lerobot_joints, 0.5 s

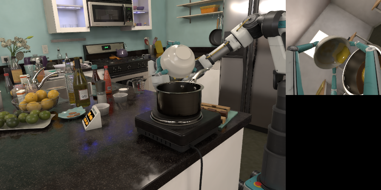R joints 41 35 -39 77 -31 52 -93, 676 -45 278, 27 94 20, 5 19 -98, 107, tips 0 -59 198, 50 31 199, -52 34 199. Torso joints 407. Base. Camera 1134 529 371, -45 -85 -28, -87 48 -5
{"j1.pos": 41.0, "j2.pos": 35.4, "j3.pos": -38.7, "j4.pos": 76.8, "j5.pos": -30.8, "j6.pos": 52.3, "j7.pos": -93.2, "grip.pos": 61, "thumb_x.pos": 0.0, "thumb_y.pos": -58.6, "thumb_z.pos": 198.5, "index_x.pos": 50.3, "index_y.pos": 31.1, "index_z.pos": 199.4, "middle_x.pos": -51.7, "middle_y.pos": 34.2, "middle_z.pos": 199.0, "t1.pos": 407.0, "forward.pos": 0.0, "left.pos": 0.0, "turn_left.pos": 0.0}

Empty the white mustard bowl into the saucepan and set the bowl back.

{"j1.pos": 40.3, "j2.pos": 34.8, "j3.pos": -38.3, "j4.pos": 76.4, "j5.pos": -29.0, "j6.pos": 52.8, "j7.pos": -94.9, "grip.pos": 53, "thumb_x.pos": 0.0, "thumb_y.pos": -22.2, "thumb_z.pos": 193.9, "index_x.pos": 2.9, "index_y.pos": 2.4, "index_z.pos": 189.3, "middle_x.pos": -3.0, "middle_y.pos": 3.3, "middle_z.pos": 189.0, "t1.pos": 406.8, "forward.pos": 0.0, "left.pos": 0.2, "turn_left.pos": 0.0}
